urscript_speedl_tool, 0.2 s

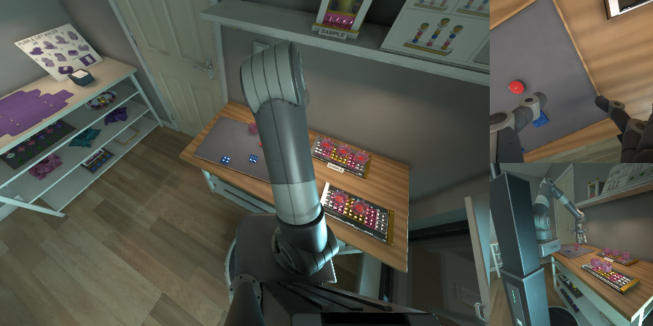R 212 692 541, 3 100 -3, 61 -4 -79, 80, tips 0 -53 176, 30 124 157, 0 50 178, -30 124 157. Camera 824, 0 85 53, 100 0 0

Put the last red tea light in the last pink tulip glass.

speedl(in_tool([-0.032, -0.231, 0.018, -0.03, 0.02, -0.35]), a=5)
rq_move(121)
set_thumb([0.000, 0.000, 0.000])
set_index([0.000, 0.000, 0.000])
set_middle([0.000, 0.000, 0.000])
set_ring([0.000, 0.000, 0.000])
